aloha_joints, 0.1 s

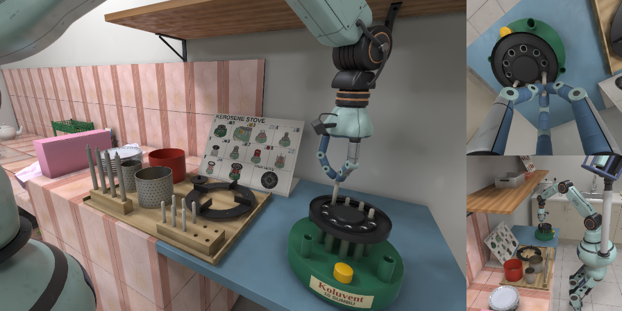R joints 37 40 79 5 55 -68, 462 -357 214, 0 0 -100, 88 47 0, 4, tips 0 -10 146, 8 5 145, -9 5 145. Torso joints 288. Base. Camera -50 -365 406, 83 45 -32, 48 -88 1
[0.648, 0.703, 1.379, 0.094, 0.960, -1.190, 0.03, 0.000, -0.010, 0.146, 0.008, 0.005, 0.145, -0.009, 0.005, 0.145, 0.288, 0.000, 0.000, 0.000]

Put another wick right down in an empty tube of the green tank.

[0.644, 0.747, 1.390, 0.097, 0.904, -1.193, 0.00, 0.000, -0.003, 0.142, 0.000, 0.000, 0.141, -0.002, -0.001, 0.141, 0.288, 0.000, 0.000, 0.000]
